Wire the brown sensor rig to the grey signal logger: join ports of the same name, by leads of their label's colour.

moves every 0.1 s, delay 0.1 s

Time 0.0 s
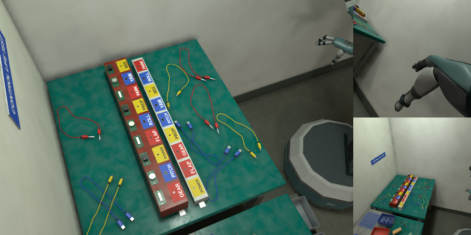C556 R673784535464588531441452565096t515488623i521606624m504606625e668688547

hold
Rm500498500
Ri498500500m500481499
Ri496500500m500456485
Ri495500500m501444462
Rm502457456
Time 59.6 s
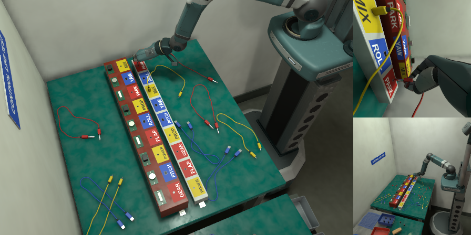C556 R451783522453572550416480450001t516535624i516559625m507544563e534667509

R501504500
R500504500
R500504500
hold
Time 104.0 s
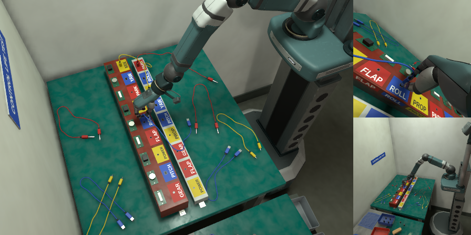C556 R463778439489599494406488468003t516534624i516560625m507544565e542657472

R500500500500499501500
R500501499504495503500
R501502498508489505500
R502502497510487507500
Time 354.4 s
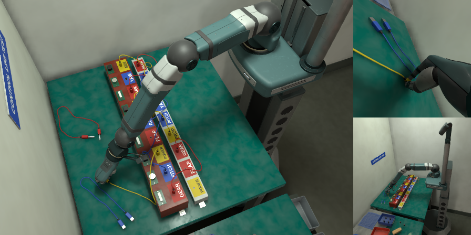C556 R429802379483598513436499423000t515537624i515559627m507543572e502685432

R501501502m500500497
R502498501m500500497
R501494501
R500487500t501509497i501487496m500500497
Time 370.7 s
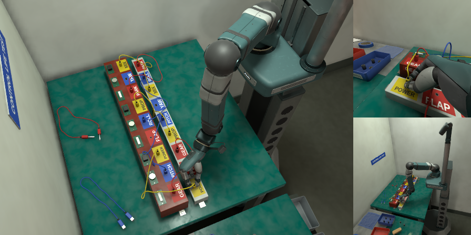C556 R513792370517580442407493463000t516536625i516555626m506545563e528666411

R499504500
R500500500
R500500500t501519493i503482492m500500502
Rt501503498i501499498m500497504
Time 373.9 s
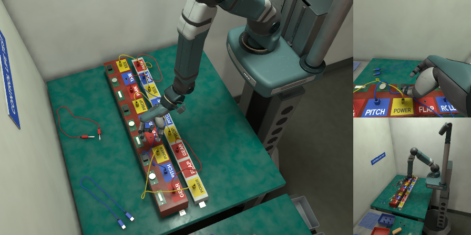C556 R472761403497584445400499503021t515522624i515572625m506543574e519633444

R456509532502510499500
R456510532502510499500
R457512532501509499500
R458515532501509499500
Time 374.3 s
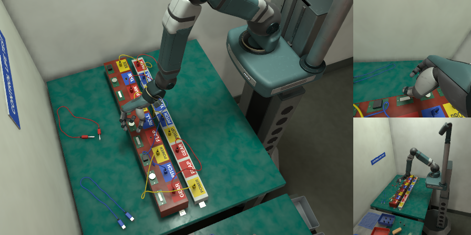C556 R453766416491585448402501518021t515522624i515572625m506543574e511638452

R459517531501508498500
R460519530501508498500
R461522530501507499500
R462526529501506499500
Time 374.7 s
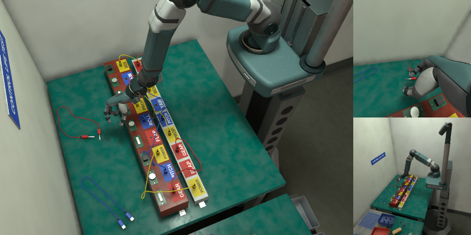C556 R435774429488586451405503530021t515522624i515572625m506543574e502646458

R466531525501505499500
R472534521501504499500
R481533516501503499500
R490529510
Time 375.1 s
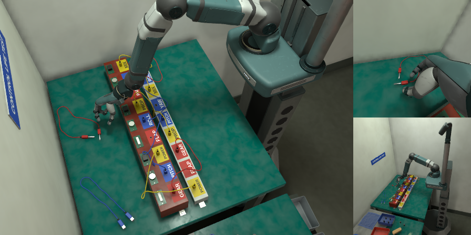C556 R422786437486587453407505536021t515522624i515572625m506543574e494660463

R496517505500501500500
hold
hold
hold
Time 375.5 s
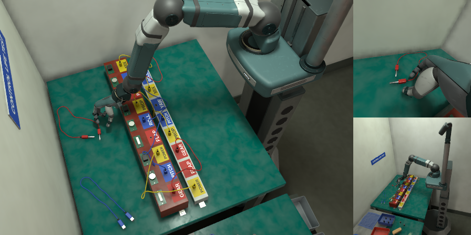C556 R419794440486587453408505538021t515522624i515572625m506543574e491668464

R495504495500499500500
R490509491
R489513490500499500500
R491514492500499501500
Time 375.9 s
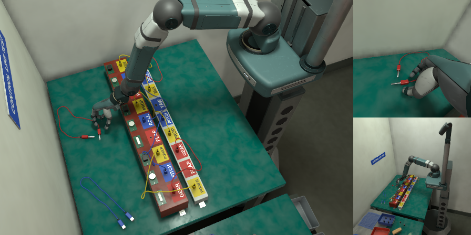C556 R417796437486587453407506537021t515522624i515572625m506543574e491671463

R495514496
R497513498
R499508499500500500500
hold
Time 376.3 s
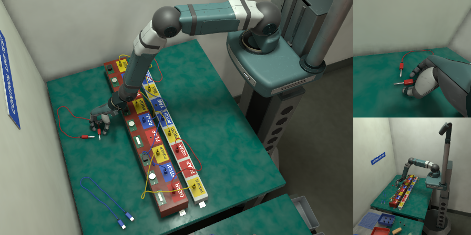C556 R414802435486587453407505536020t515522624i515571625m506543574e489678462

Rt500505500i499495500
hold
Rt500505500
Rt500504500i500493500
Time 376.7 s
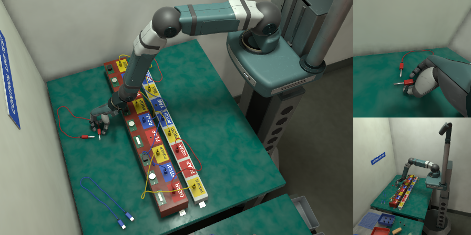C556 R414802435486587453407505536016t515526624i515570626m506543574e489679462

Rt500504500i500493500
Rt500504500i501493499
R501502500t500504500i501491499
Rt500503500i501492499
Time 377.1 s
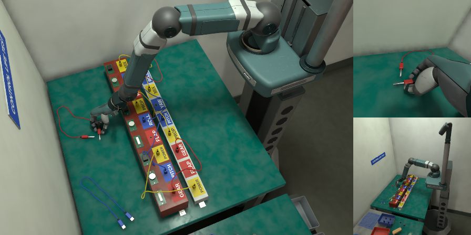C556 R414802435486587453407505536009t515530624i515564626m506543574e489679462

Rt500504500i500494500
Rt500501499i500497499
Rt501505498i501494498m500500498
Rt501509497i502491496m500500497
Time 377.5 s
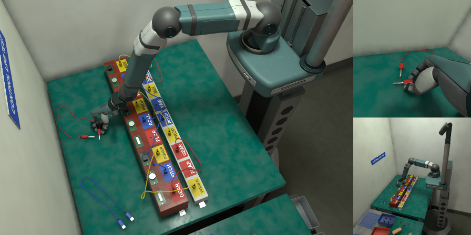C556 R414802435486587453407505536006t515532625i515561626m506543574e489679462

Ri501491497
Rt500507498i501494498m500500497
Rt500504499i500497499m500500497
Rt499503500i500498500m500500497
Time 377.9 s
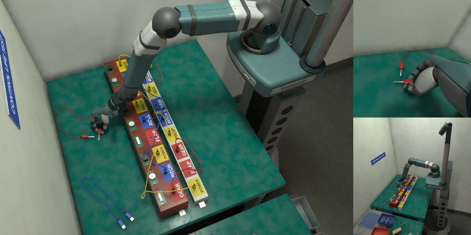C556 R415802435486587453407505536004t516533624i516559625m506543571e489679462

Rm500500497
Rm500501498
R500500500t500505499i500496499m500501498
R500499500t500507498i501495498m500501498
R499496500t500505498i501496498m500500498
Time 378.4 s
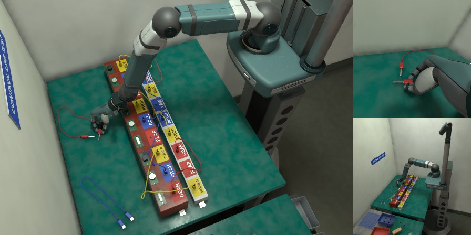C556 R415802435486587453407505536005t515532624i516559625m506544568e489679462

R499491500t500504499i501497499m500500499
R500486500i500497499
R500485500m500500501
R500490500i500496499
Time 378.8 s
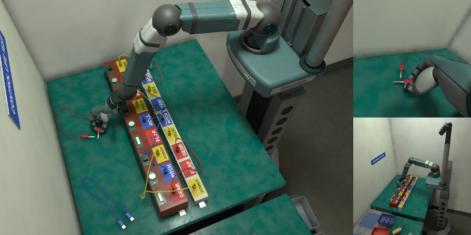C556 R415799435486587453407505536005t515533624i516560625m507544566e490675462

hold
hold
hold
R503486499504495503500t500505499i501494499
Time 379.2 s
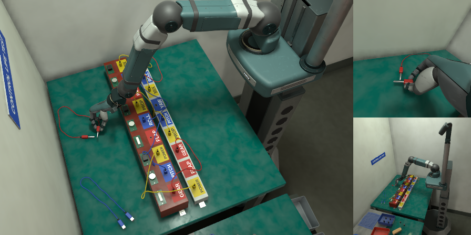C556 R415796435487587453407505536005t515533624i516560625m507544567e490673462

R506473497507490506500m500500499
R511469496509488508500t500506498
R515473494509488508500
R517476493510488508500t500507498i501493498m500500499
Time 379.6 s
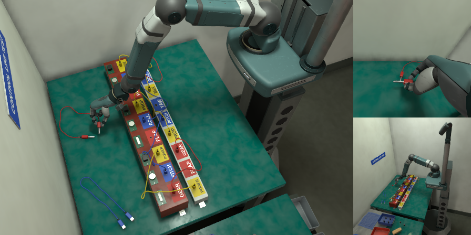C556 R418786435484591461403493523004t516533624i516560626m507544566e493664462

R519479492510487509500t500508498i501492497m500500498
R520481492510487509500t500509498i502490497
R520483492510488509500t500510497i502490497
R521485492510488509500t500512496i502489496m500501499
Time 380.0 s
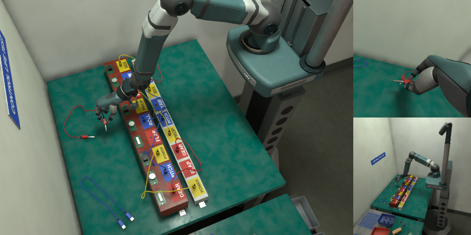C556 R425778433479593470402479504003t516534624i516559625m507544564e497655460

R522486492510488509500t500513496i501487496
R522487492510488509500
R522488491510488510500t500513496m500500499
R523490491510489510500i502487495
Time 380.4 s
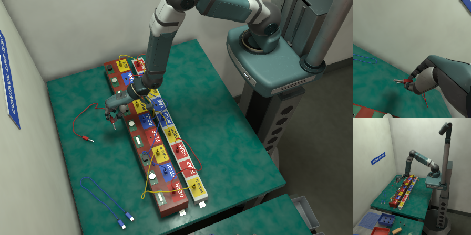C556 R435770430468593481409465480003t516534624i516559626m507545563e501648458

R523491492510489509500
R523492492511489510500t500511497i502489496
R523493492510489510500t500510497i502490497
R523494492510489510500t499506498i501495498
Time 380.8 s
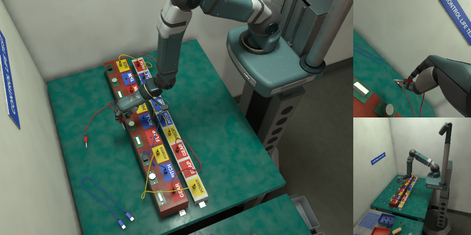C556 R445766427456589490420456458003t516534624i516558625m507545563e504645454

R522495492510490511500m500500501
R522497492510490511500
R523498493510490511500i501493498
R523499493510490512500m500499501
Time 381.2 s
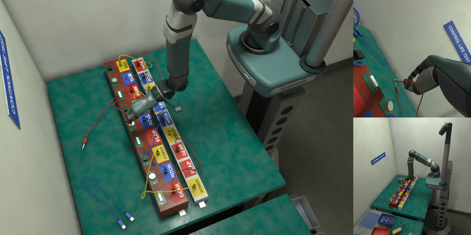C556 R454764424443582495436452440004t516534624i516559625m507545563e506645450

R522501493510490512500
R521503493510491512500
R521504494510491512500
R521507494510491512500
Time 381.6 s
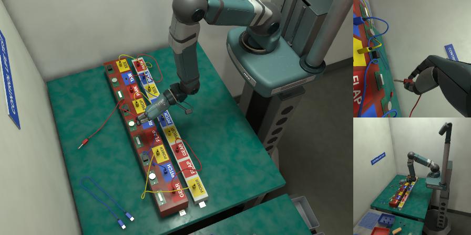C556 R462764422431572498452452426003t515534624i516559625m507544564e506649445

R520509494510492513500
R517513495510492514500
R515518495510493514500
R511522497508495512500
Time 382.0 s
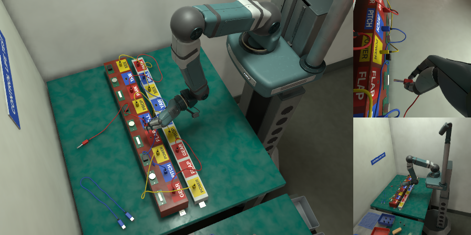C556 R471768419417555498474458413003t515534624i516559625m507544564e505659438

R507521498506496509500
R504513499504498505500
hold
hold
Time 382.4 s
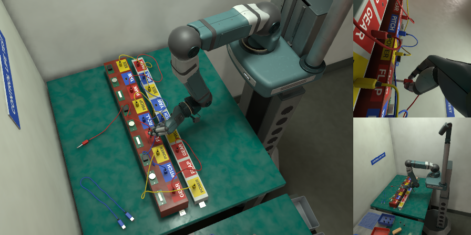C556 R473775419411546498483463409003t515534624i516559625m507544564e503673433

R500500500
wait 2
R500502500503499501500
R499505499507499502500
R499506499505499502500
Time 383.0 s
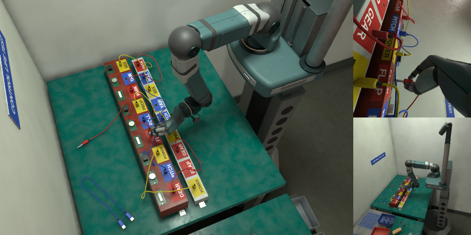C556 R474775419411545498484464408003t515534624i516559625m507544564e503673433

R500505500
R501504500
R500503500
R500502500
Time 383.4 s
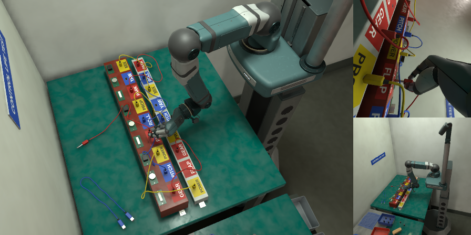C556 R473777418410543499485468406003t515534624i516559625m507544564e503675433

hold
hold
hold
R500501500t500509497i501490497
R501503501t500511497i502488497
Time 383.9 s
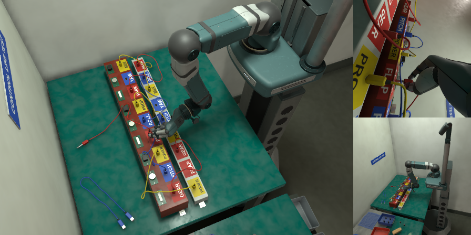C556 R473778418410543499485468406003t515534624i516559625m507544564e503676433

R501505501i502488496m500501499
R501505501
R500506501t500511497
R500506501t501514495i502486495
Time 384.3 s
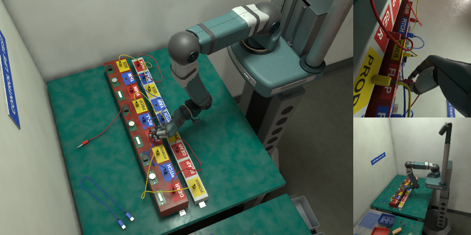C556 R474780419410543500485468406003t515535624i516559625m507545563e503678433

R500507501t501516495i503483494
R500507501t502518493i504480492
R500507501t502520492i504477490
R500508501t503522491i504474489
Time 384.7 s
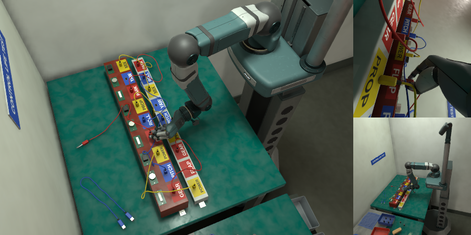C556 R474782419410543500485468407000t514537623i518559626m507545563e502680432

R500509501t504522491i502473488
R500509501501500499500
R500508501
hold
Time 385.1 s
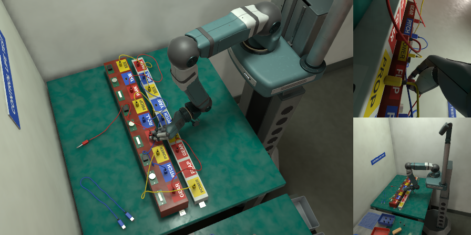C556 R474784419410543500485468407000t511539623i516560626m507545563e502682432

R499500500500500500500
hold
hold
hold
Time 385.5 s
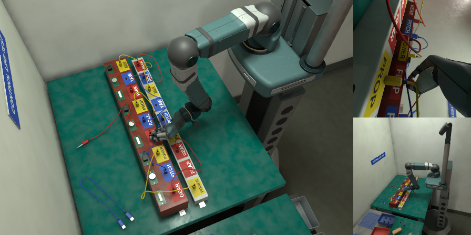C556 R474784419410543500485468407000t512538623i516559626m507545563e502682432

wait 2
R500501501495502495500t505520492i504474489
R500501501490503491500t504516494i503478491
R499500501491504488500t504514496i502481493
R499499501493504486500t505512497i503482494
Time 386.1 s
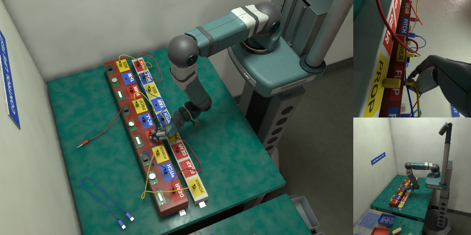C556 R474784419412547499482464409000t512538623i517559626m507545563e502681433

R499498501494504485500t505511497i503484495
R498498501494504485500t505510497
R498498501494505485500i503484495
R498499501494506485500t505509497i502485495
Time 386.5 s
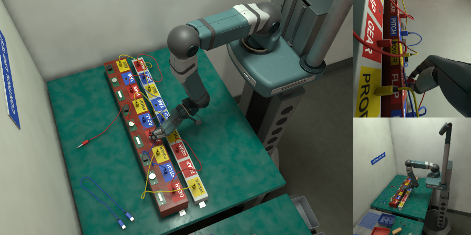C556 R474783419425566497467459415000t511537624i516560626m507545563e502672435

R498499501493506486500
R498499501492507486500t505509498i501486496
R498499501492507487500
R498499502492508488500t505509498
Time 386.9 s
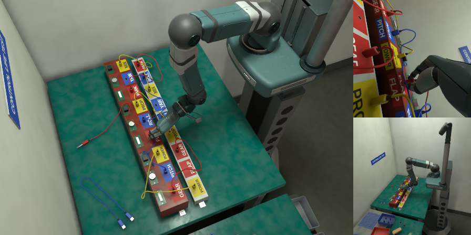C556 R473783419440580496451459423001t511537624i516560626m507545563e503664437

R498499502491508488500
R498499502491508489500
R499500502494505493500t505510497
hold
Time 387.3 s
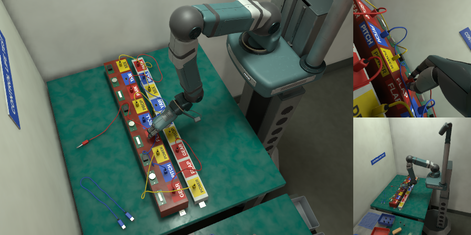C556 R473783419453588491436460434001t511537624i516560627m507545563e504659439

hold
R500503502t505512496i503483494
R500506502t506520493i504475490m500500501
R501509502t506525490i505470486
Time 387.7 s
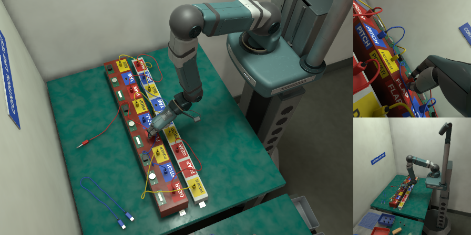C556 R473783419455589490435460436001t511537624i516560627m507545563e504659439

R501511502t507524490m499500500
R500510501t507523490m500500499
R499508500
R499507500
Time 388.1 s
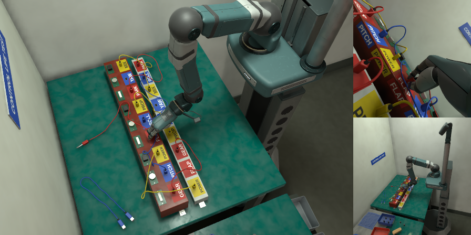C556 R473784419454588490435459436000t510539623i517560627m506545564e503661439

R501507499
R502507500
R502507502
R502507503
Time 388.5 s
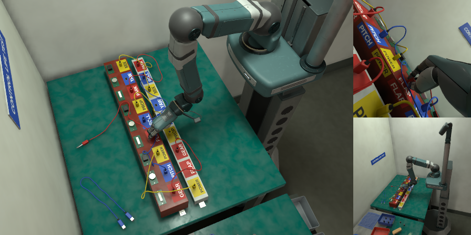C556 R474784419454588490435459436000t509540623i517560627m507545563e503661439

R501507504500501499500
R499507504
R498507503
R499507502
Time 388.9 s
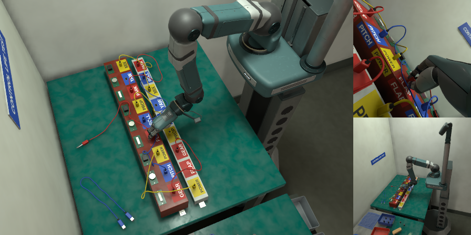C556 R474785419454588490435459437000t510541622i517561627m507545563e503662439

R500508501
hold
hold
R500509501
